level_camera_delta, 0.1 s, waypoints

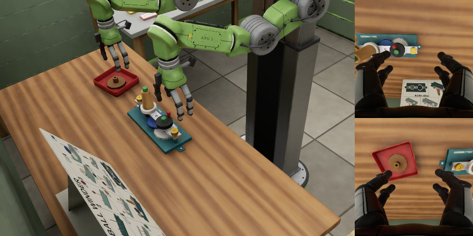R -313 780 1217, 0 100 0, 56 0 -83, 90, tips 18 -53 146, 18 53 147, -18 53 146, -18 -53 146. L -85 755 904, -1 100 0, 56 1 -83, 99, tips 19 58 147, 18 -57 147, -18 -57 147, -18 58 147. Base. Camera 1780, -7 67 74, 100 10 0

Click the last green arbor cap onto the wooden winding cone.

R499500500500500500501t500500500i500500500m500501500r500500500 L502500496500500498501t500500499i500500500m500499500r500500500 B500500500
